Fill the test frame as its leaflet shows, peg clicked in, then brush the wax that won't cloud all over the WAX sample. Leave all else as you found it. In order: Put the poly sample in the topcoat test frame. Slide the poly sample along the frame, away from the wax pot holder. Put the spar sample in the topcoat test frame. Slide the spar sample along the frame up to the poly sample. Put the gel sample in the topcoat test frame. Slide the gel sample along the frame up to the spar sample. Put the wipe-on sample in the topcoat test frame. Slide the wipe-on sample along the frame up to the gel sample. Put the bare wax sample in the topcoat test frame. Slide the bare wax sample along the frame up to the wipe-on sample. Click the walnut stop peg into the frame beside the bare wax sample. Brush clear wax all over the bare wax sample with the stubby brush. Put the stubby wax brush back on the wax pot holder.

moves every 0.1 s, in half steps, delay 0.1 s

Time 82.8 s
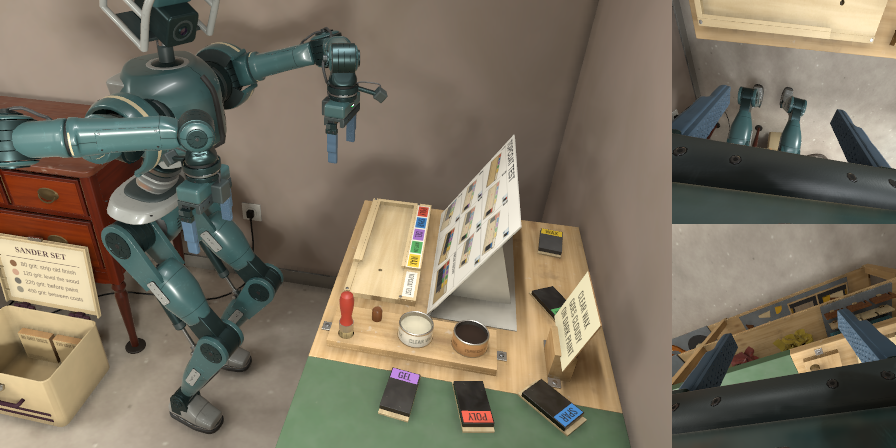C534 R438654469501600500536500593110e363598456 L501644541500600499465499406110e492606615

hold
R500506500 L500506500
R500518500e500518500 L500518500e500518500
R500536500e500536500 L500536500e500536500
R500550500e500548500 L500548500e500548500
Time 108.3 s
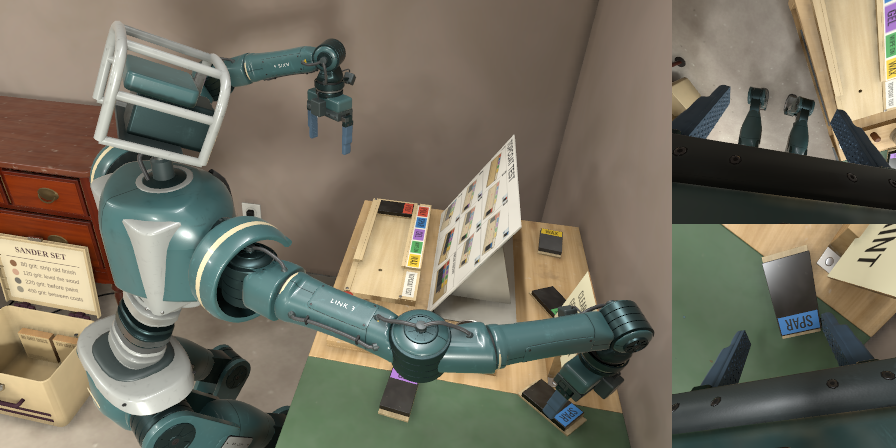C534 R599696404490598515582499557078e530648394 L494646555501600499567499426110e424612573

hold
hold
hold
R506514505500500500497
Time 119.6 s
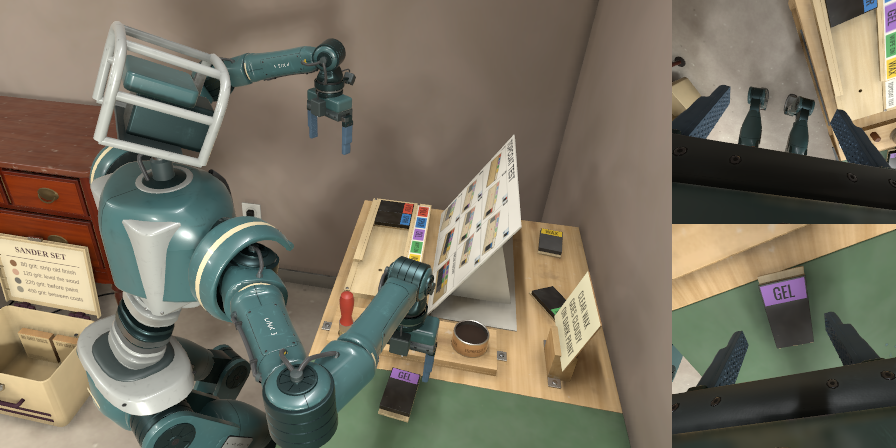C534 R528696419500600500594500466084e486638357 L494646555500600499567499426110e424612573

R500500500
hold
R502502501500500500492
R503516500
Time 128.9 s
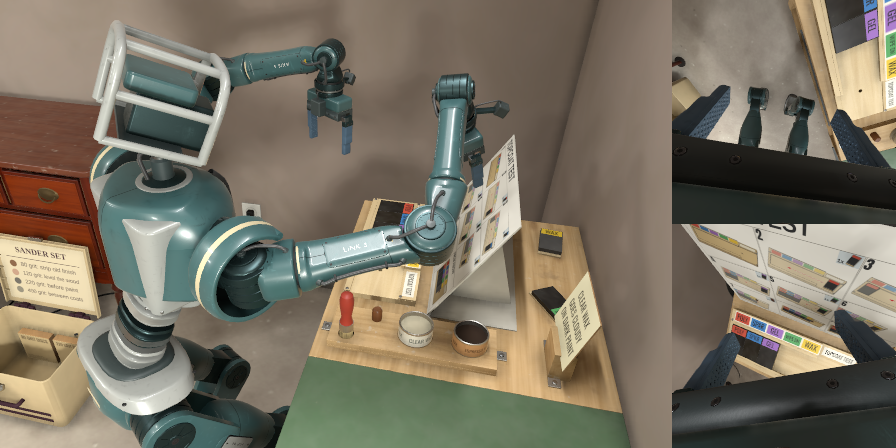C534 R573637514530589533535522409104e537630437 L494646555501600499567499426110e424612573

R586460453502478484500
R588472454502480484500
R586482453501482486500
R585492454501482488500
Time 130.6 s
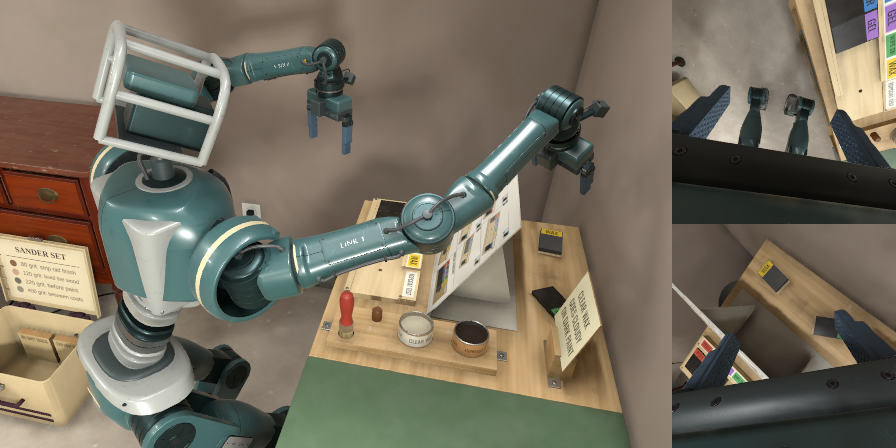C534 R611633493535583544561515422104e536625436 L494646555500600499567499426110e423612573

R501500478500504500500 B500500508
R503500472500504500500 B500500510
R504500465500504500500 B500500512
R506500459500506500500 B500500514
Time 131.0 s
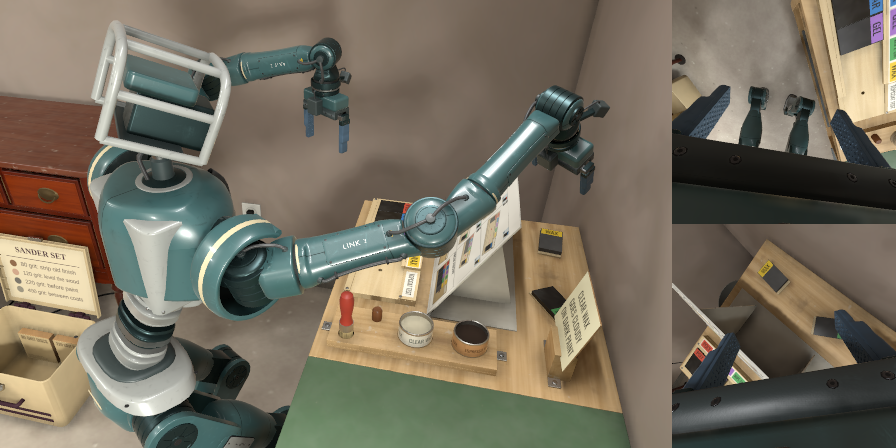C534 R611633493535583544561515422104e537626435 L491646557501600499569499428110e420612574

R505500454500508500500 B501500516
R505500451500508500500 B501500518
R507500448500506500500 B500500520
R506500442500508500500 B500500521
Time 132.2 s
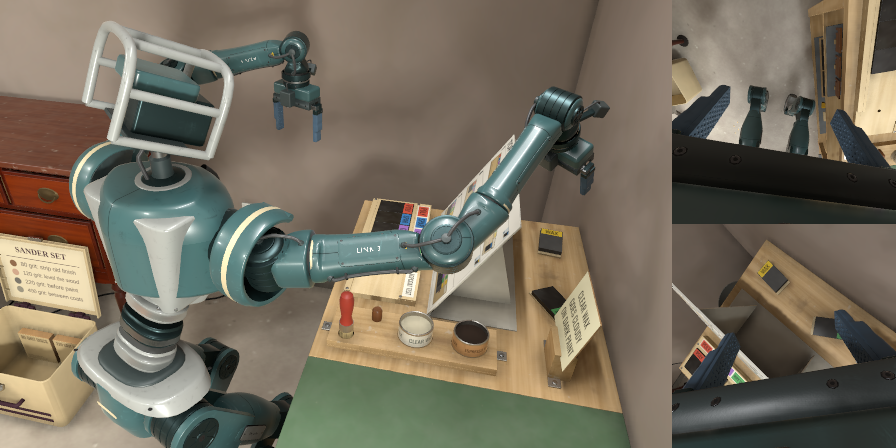C534 R611632493536582544561515423104e544633433 L472646571501600500582499443110e399612573

R507500438499510502500 B501500523
R508500440499508502500 B500500521
R508502443500508500500 B500500520
R507502445500508500500 B500500519
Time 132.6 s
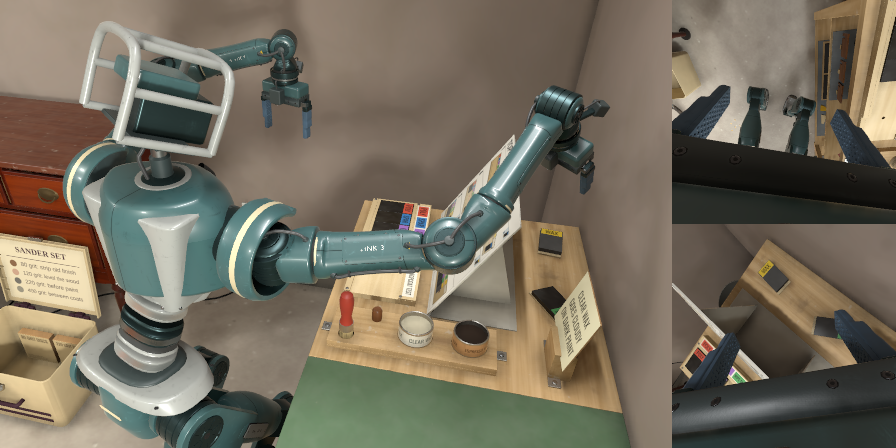C534 R611632493536583544561515422104e545634434 L466646575501600500585499448110e393612572

R505502451500508500500 B501500518
R505500456500506500500 B500500516
R505500461500506500500 B500500515
R504500465 B500500513
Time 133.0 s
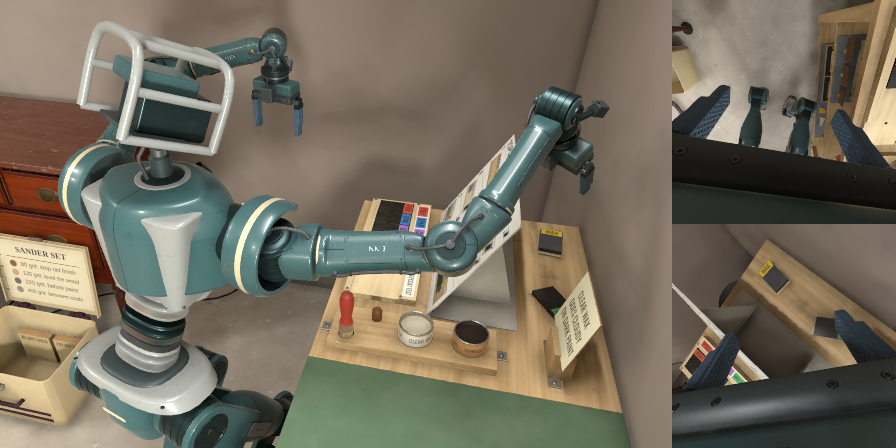C534 R611633493536583544561515422104e546636434 L460646577501600500588499452110e387612571

R503498472500504500500 B501500510
R503500480 B500500508
R501500486500502500500 B500500506
R500500490
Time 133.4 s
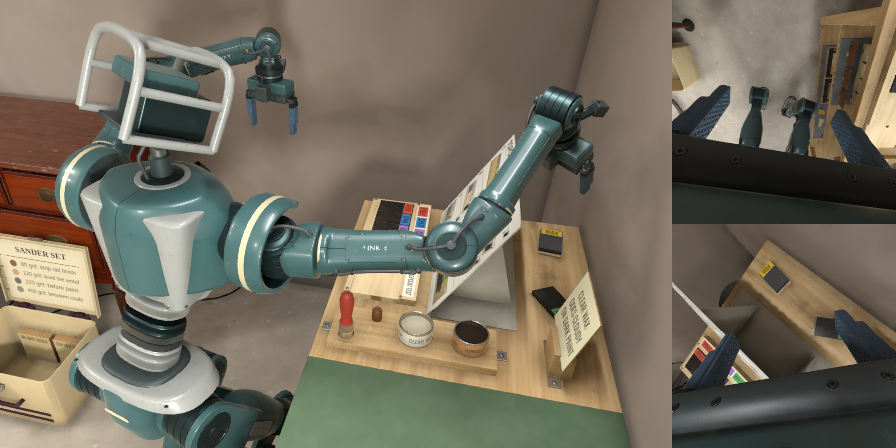C534 R611633494535583544562515423104e546637435 L457646578501600500589499455110e385612570

hold
hold
hold
hold
R510524493498498503500
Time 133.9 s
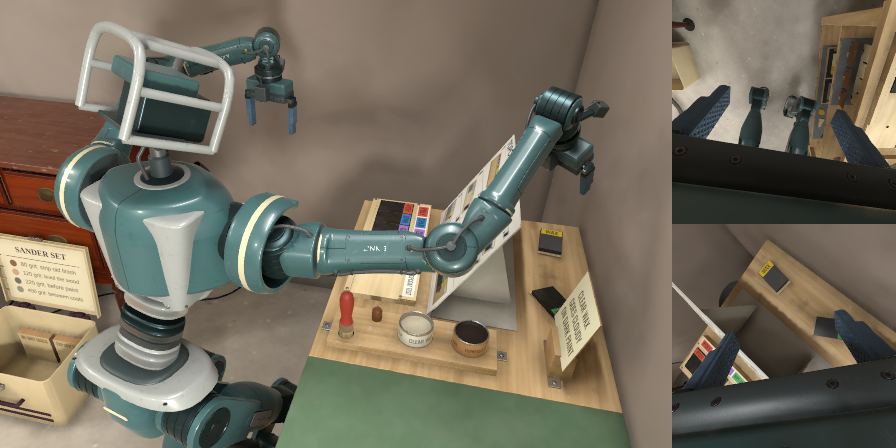C534 R611633493535583544562515423104e546637435 L457646578501600500589499455110e385612570

R522550484494496505503
R533574477490496507500
R535584477485496506500
R533596477481494505500
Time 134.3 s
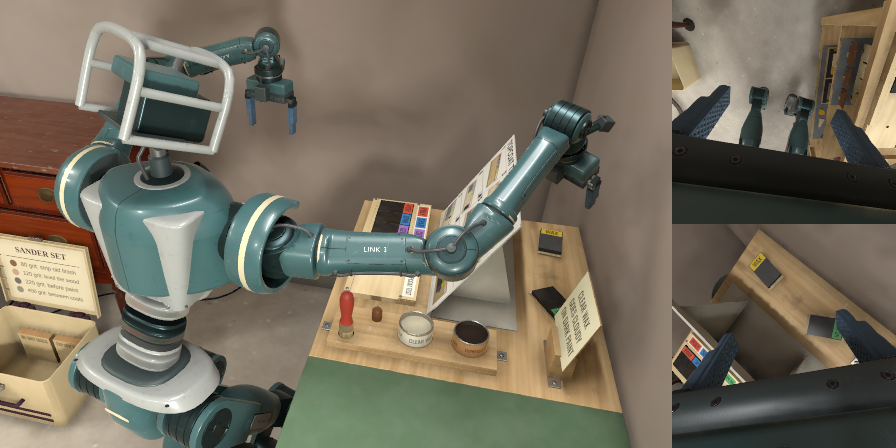C534 R616644490531586540563513423107e547639434 L457646578501600500589499455110e385612570

R527604478482490504500
R515608481488480503500
R501606486495470504500
R492600491499460504500
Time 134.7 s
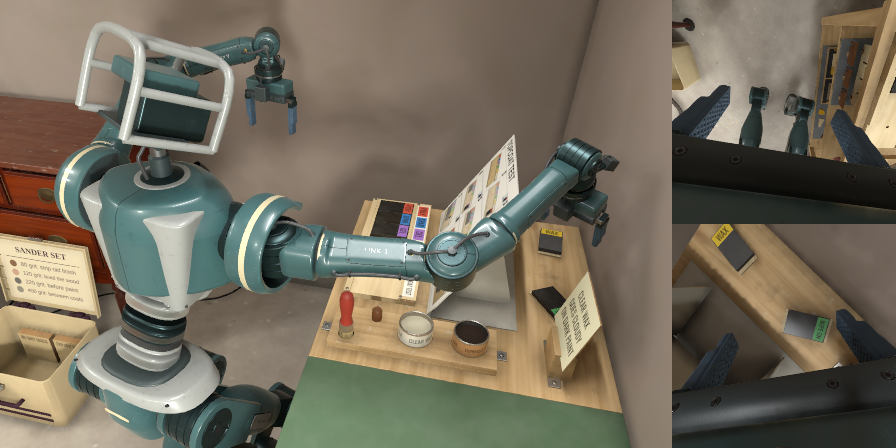C534 R621666486525591533571506430107e546644431 L457646578501600500589499455110e385612570

R488596493501456506500
R489588494499458502500
R495580494494460498500
R500566493491468496500
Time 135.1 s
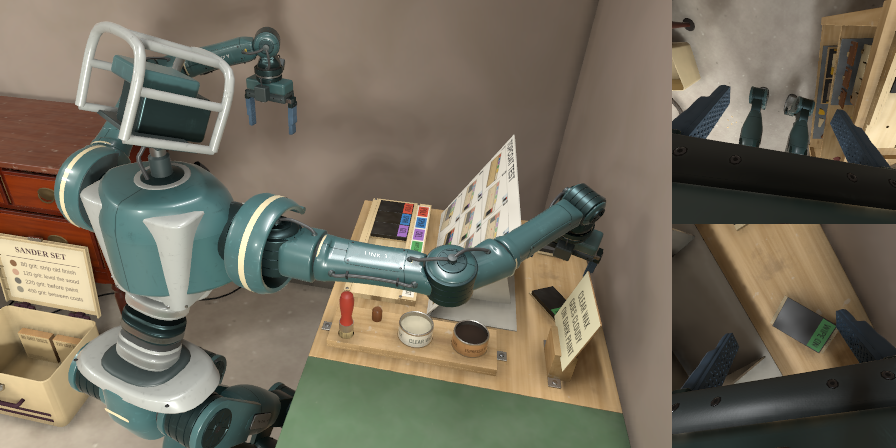C534 R619686484512592538589507454107e546647430 L457646578501600500589499455110e385612570

R502554494490478493500
R502536497492486494500
R502520497494492495500
R501510498
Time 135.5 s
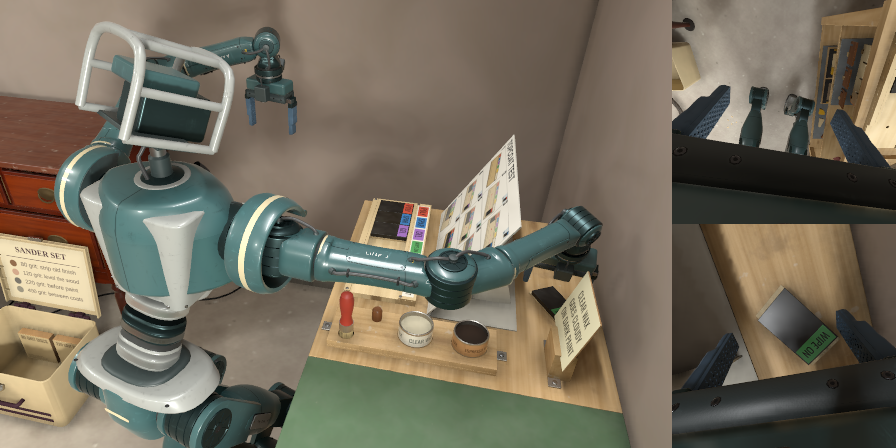C534 R619696483510594533595501468107e546649431 L457646578501600500589499455110e385612570

hold
hold
hold
R502512504500500500497
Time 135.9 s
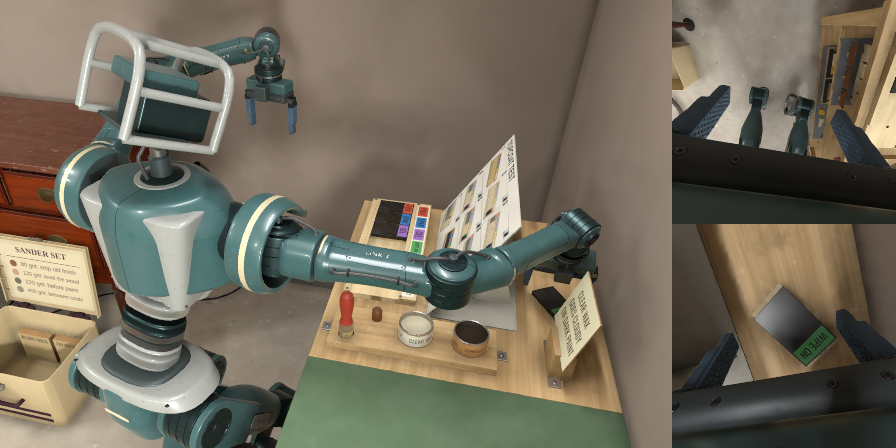C534 R619697483511594532595500469107e546649431 L457646578501600500589499455110e385612570

R504528508
R504540511
R504542511
R503534510
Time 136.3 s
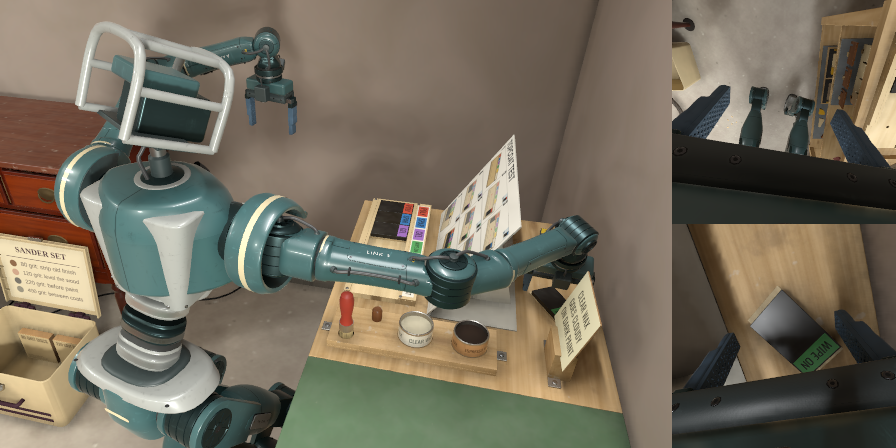C534 R620705485511594532595500469104e547651434 L457646578501600500589499455110e385612570

R502520507500500500460
R500510503500500500460
R499504502500500500460
R500500500500500500460
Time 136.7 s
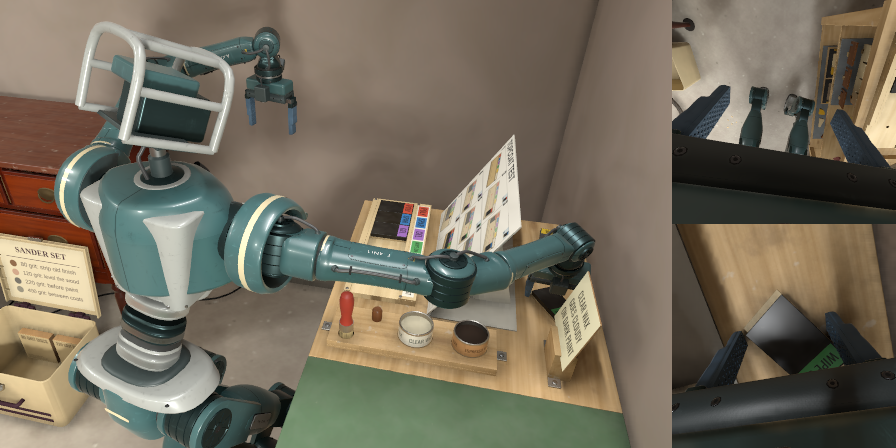C534 R620708486511594532595500469077e547652435 L457646578501600500589499455110e385612570

R500500500500500500490
R500500500500500500490
R500500500500500500490
R500500500500500500460
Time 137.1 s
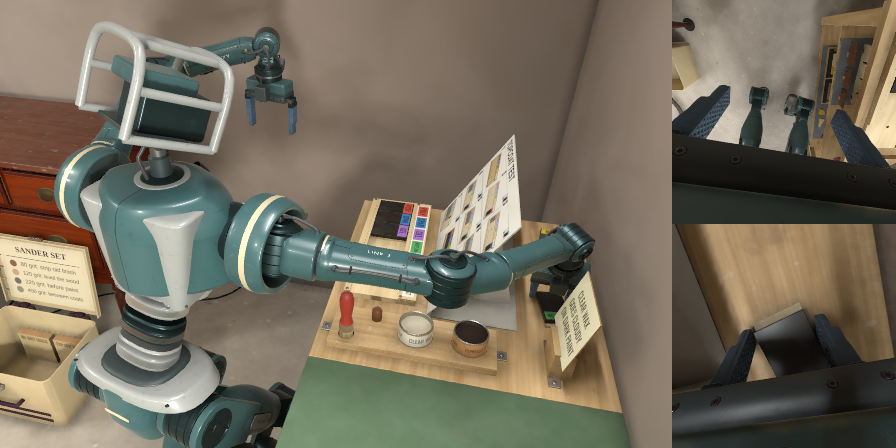C534 R620708486511594532595500469058e547652435 L457646578501600500589499455110e385612570

R500500500500500500460
R500500500502500501490
R500500500502500501490
R500500500500500500490
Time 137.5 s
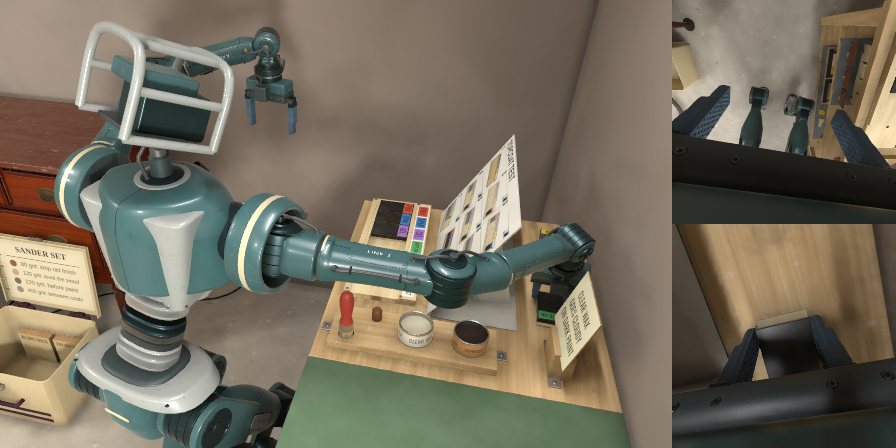C534 R620707486510594533595501469055e547652435 L457646578501600500589499455110e385612570

hold
hold
R500482500503498500500
R499462504506496499500
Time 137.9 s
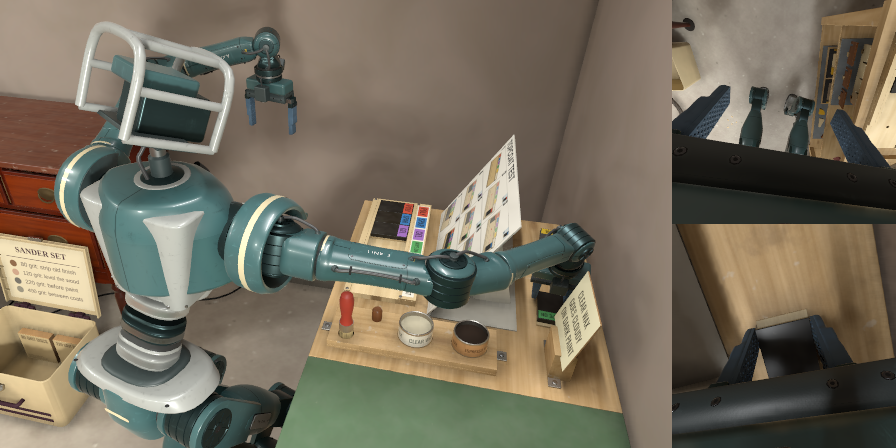C534 R620706486510594533595500470055e547652435 L457646578501600500589499455110e385612570

R499442512511492498500
R498430519518488496500
R497420523525482494500
R498410526528478493500
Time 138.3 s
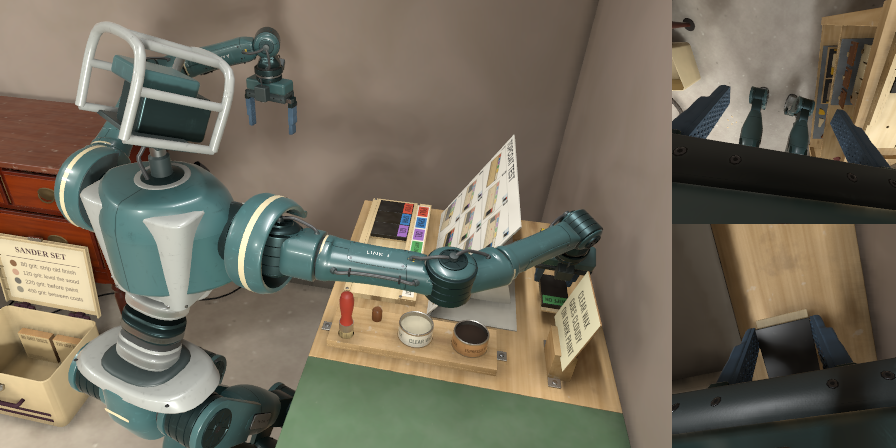C534 R620692489509589545598501478055e547649433 L457646578501600500589499455110e385612570

R496400525528478493500
R493392522525480494500
R489384514522482494500
R487382510518484493500e502466514 Le500500500
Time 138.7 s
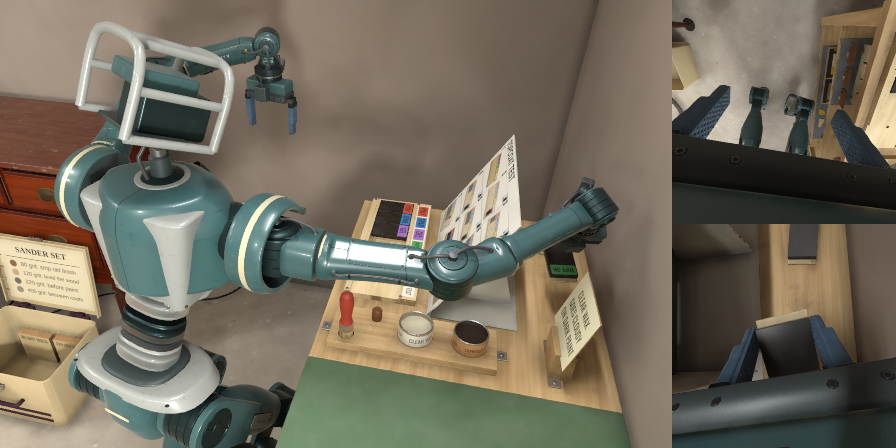C534 R618669493505578562600499493055e547646435 L457646578501600500589499455110e385612570

R480380510513486492500
R471384508508488493500
R459390511503488492500
R448396516500488493500
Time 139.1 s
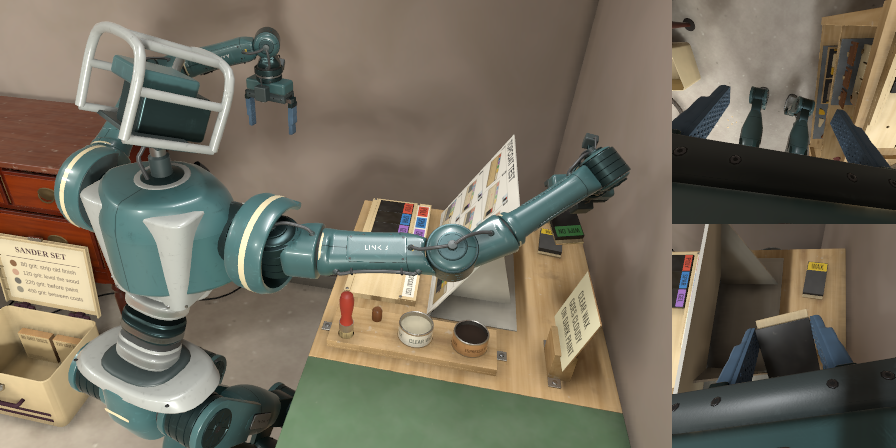C534 R612644495503574568600493503055e547638437 L457646578501600500589499455110e385612570

R433408519499486494500
R419422524498486496500
R405444526498484496500
R393466525498482496500
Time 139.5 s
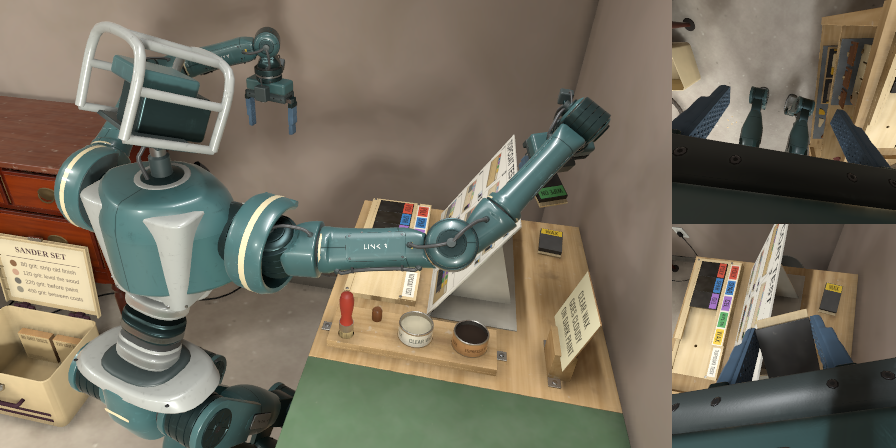C534 R596627500500574567599489513055e546636436 L457646578501600500589499455110e385612570

R386494521496480499500
R385518519494478501500
R391544515493472502500
R393562512492468504500
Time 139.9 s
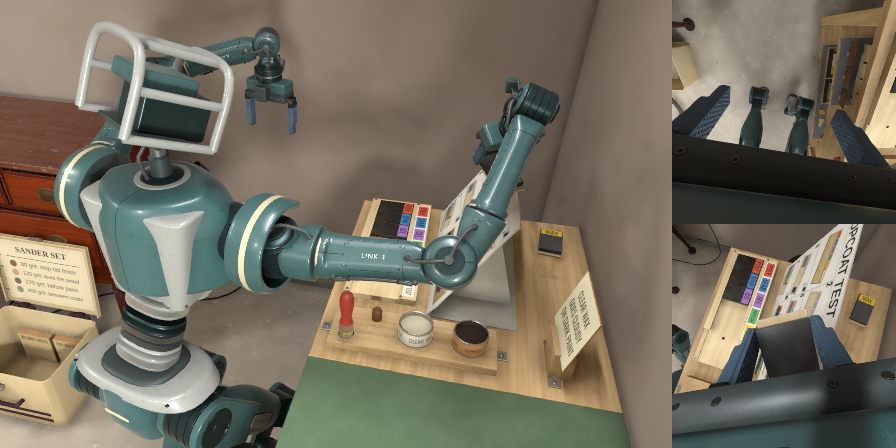C534 R572630504490577563595488529055e545641427 L457646578501600500589499455110e385612570

R398576508489464504500
R405586506488462503500
R412592501484460501500
R415596496483458499500
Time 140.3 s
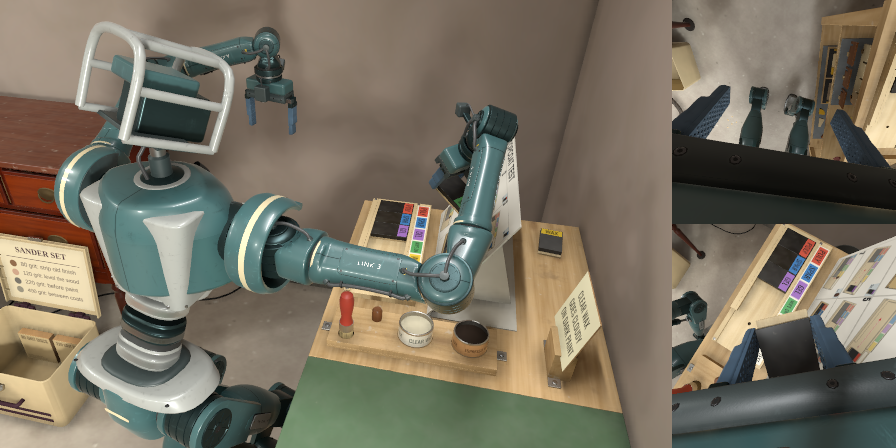C534 R551647505474582551584493554055e542644419 L457646578501600500589499455110e385612570

R418596493484458498500
R419598494485456496500
R423600492486456492500
R426600492487456490500
